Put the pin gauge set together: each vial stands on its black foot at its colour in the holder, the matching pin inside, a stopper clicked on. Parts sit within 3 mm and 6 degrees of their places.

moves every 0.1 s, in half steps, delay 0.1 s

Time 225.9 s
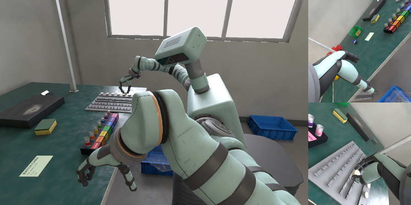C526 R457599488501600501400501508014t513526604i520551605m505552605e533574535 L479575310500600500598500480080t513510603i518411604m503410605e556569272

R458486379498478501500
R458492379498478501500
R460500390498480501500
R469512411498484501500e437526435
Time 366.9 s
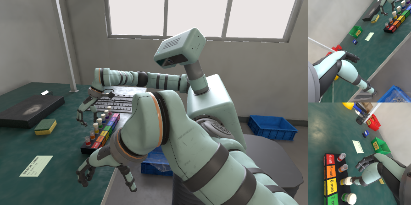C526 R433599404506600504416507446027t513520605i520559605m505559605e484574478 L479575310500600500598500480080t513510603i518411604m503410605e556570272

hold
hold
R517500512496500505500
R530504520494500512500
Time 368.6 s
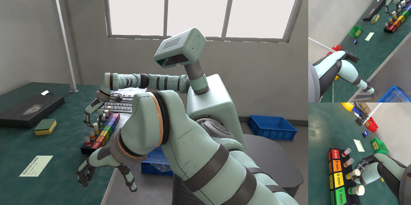C526 R437604407500600500416500446017t513525604i520554605m505554605e486579485 L479575310500600500598500480080t513510603i518411604m503410605e556569272

Rt500502500i499500500m500500499
Rt500508498i499498499m500499499
Rt501515496i499497499m500497499
Ri499495498m500495498
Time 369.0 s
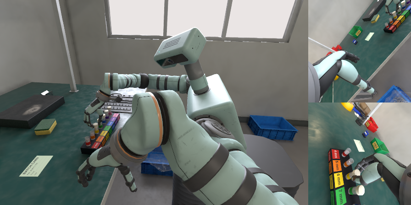C526 R437604407500600500416500446015t513526604i520553605m505553605e486579485 L479575310500600500598500480080t513510603i518411604m503410605e556569272

Rt501513496i499493498m500493498
hold
hold
hold
R501490502
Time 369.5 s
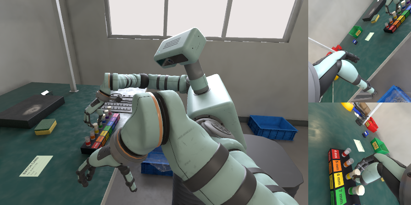C526 R437604407500600500416500446014t513527604i520553605m505553605e486579485 L479575310500600500598500480080t513510603i518411604m503410605e556569272

R503480500
R503470500
R504466502
R502468503
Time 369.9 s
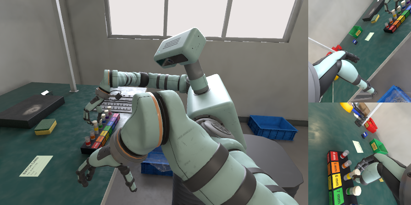C526 R438599407500600500416500446014t513526604i520553605m505553605e486575485 L479575310500600500598500480080t513510603i518411604m503410605e556569272

R501474502
R503482500
hold
hold
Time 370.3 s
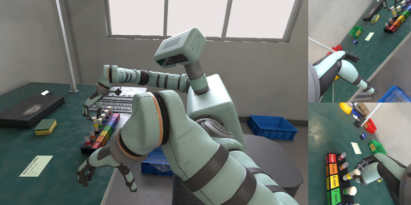C526 R437595407500600500416500446014t513526604i520553605m505553605e486573484 L479575310500600500598500480080t513510603i518411604m503410605e556569272

hold
R505494504499500508500
R508490504499500516500
R510490503501500514500
R508490501501500512500
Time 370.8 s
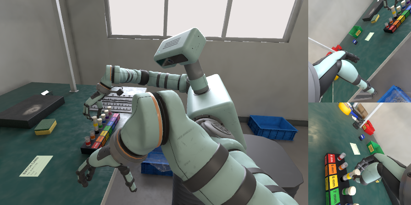C526 R438595407494600500416495446014t513526604i520553605m505553605e486574486 L479575310500600500598500480080t513510603i518411604m503410605e556570272

R506494501502500509500
R506496501500500507500
hold
R504498502501500504500
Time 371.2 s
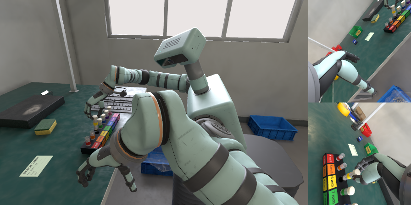C526 R439594407487599501417490446014t513526604i520553605m505553605e487574487 L479575310500600500598500480080t513510603i518411604m503410605e556570272

R506498501502500506500
R506498501501500504500
R503496500501500504500
R503496500501500504500
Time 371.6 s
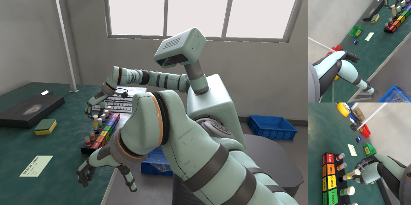C526 R439594407484599502417487446014t513526604i520553605m505553605e487574487 L479575310500600500598500480080t513510603i518411604m503410605e556569272

R504496502500500503500
R504498502500500503500
hold
hold
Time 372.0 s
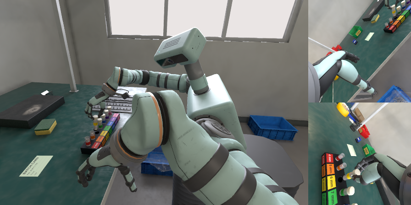C526 R439594407481598502417485446014t513526604i520553605m505553605e487574488 L479575310500600500598500480080t513510603i518411604m503410605e556569272

hold
R504496499506502501500
R503496498510502503500
R504496495511502502500
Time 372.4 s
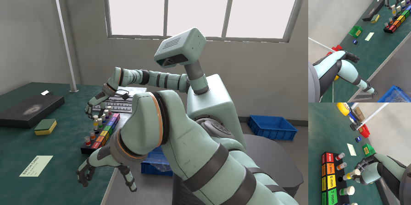C526 R439594407481598505417486446014t513526604i520553605m505553605e487574487 L479575310500600500598500480080t513510603i518411604m503410605e556570272

R505498496508500504500
R511500504493498520500
R516500511483498530500
R506496505496500505500
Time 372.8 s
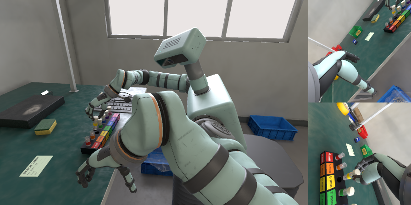C526 R440594406471595505419478446014t513526604i520553605m505553605e487574487 L479575309500600500598500480080t513510603i518411604m503410605e556569272

R492494496513502478500
R499496496502500493500
R512498506486498518500
R505496506497500502500
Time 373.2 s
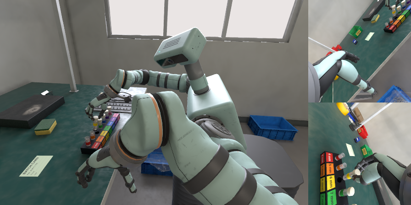C526 R440594406472596505419479446014t513526604i520553605m505553605e487573487 L479575309500600500598500480080t513510603i518411604m503410605e556570272

R492494499513502478500
R499496498504500495500
R511498504486498521500
R505496504495500504500
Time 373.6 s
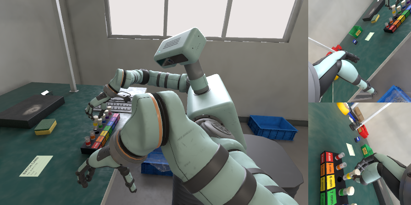C526 R440594406473596505418480446014t513526604i520553605m505553605e487573487 L479575309500600500598500480080t513510603i518411604m503410605e556569272

R493494498513502478500t502512496m499493496
R499496498502500493500
R512498506484498519500
R505496506497500502500m500494498
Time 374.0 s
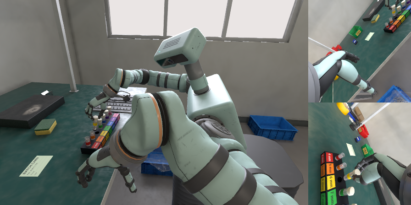C526 R440594406475597504418481446014t514526604i520553605m504552604e487573487 L479575309500600500598500480080t513510603i518411604m503410605e556569272

R493494498513502478500
R499496496504500495500
R511498504486498521500
R505496506495498504500
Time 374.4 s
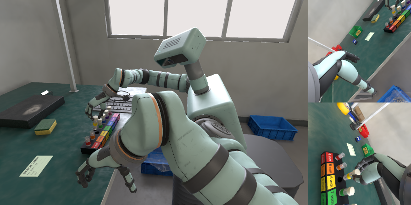C526 R440594406476597504418482446014t514526604i520553605m505552605e487572487 L479575309500600500598500480080t513510603i518411604m503410605e556569272

R490494497514502475500
R493494490515502476500t500512496
R501494494506500491500
hold
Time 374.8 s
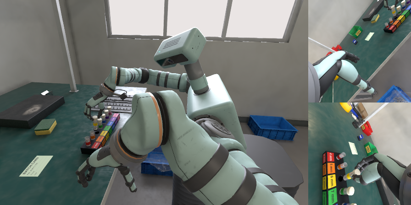C526 R439594406486599509416493446014t514526604i520553605m505552605e486570484 L479575309500600500598500480080t513510603i518411604m503410605e556570272

hold
hold
hold
R502498499
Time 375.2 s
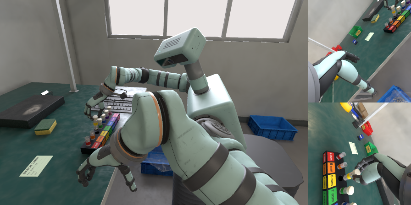C526 R439594406486599509416493446014t514526604i520553605m505552605e486570484 L479575310500600500598500480080t513510603i518411604m503410605e556569272

hold
Rt499512497
hold
R503496500
